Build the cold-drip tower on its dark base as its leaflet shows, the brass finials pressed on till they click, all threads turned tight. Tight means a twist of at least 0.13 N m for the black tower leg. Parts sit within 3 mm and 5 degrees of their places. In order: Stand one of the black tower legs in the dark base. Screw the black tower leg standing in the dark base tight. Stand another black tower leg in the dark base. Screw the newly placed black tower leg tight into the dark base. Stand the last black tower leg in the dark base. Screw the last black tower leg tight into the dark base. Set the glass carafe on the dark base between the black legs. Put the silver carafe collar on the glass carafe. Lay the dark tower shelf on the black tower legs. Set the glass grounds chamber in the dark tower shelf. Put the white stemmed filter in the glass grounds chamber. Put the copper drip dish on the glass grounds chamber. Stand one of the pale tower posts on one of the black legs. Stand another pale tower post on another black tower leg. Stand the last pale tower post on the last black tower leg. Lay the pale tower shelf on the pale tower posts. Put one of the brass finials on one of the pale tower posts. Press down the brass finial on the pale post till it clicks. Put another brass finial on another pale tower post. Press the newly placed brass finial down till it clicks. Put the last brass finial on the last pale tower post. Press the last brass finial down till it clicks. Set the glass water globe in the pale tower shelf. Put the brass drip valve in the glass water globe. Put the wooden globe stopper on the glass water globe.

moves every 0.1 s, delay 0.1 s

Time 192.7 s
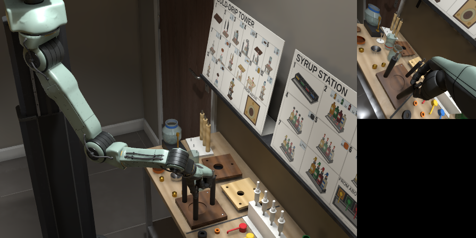C532 R514833652500600500569500572001t509541650i532568650m508554584r486551575e422790666

Rt514514495i494487494
Rt514515495
Rt513517494i497486494
Ri498485495
Rt504500499i497502500
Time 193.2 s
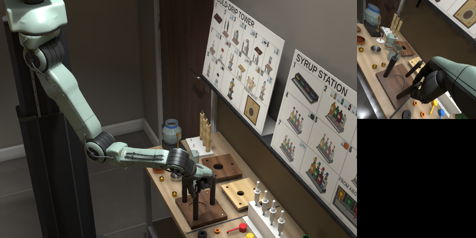C532 R514834652500600500569500572006t517537649i524571650m508554584r486551575e422790666

Rt502497500i499504500
Rt501496500i500505500
Rt497498500i503503500
Rt491501500i509500500
Rt486505500i513496500
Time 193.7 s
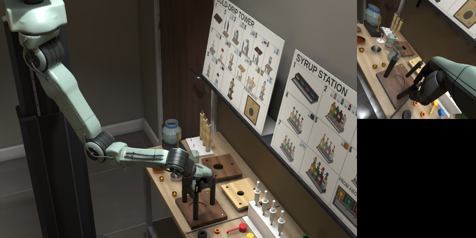C532 R514834652500600500569500572013t518533649i523576650m508554584r486551575e422790666

Rt487508500i513493500
Rt493509499i506492499
Rt503512499i498489498
Rt511515498i493485496
Rt513514498i493485495
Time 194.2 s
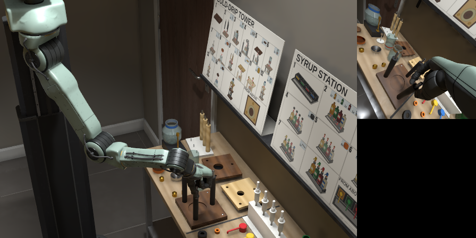C532 R514834652500600500569500572000t505543649i535566650m508554584r486551575e422790666

Rt514509499i495489496
Ri495490495
Rt513510497i494489495
Rt514511497i494489495
Rt514512496i494488495
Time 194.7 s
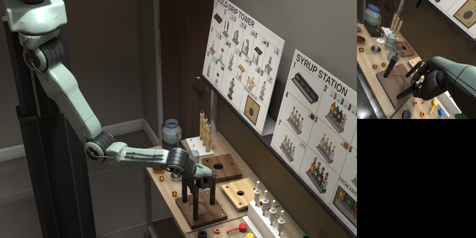C532 R514834652500600500569500572000t510542649i531568650m508554584r486551575e422790666

Rt514514495i495487494
Ri495486494
Rt512517494
Ri499485495
Rt502499499i499503500
